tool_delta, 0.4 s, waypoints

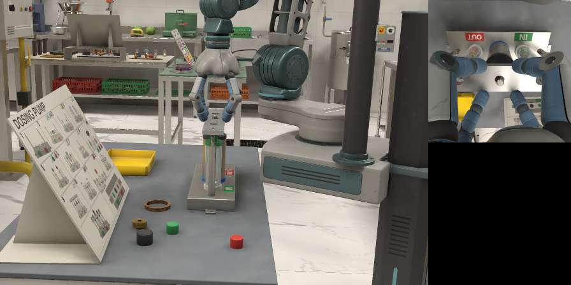R 10 262 1376, -1 100 -1, -73 -1 -68, 57, tips 0 -38 155, 38 0 156, 0 38 157, -38 0 156. Base. Camera 463, 1 24 97, 100 -3 0

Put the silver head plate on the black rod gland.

R500500509500500500485t500525490i461500480m500461480r539500480 B500500500
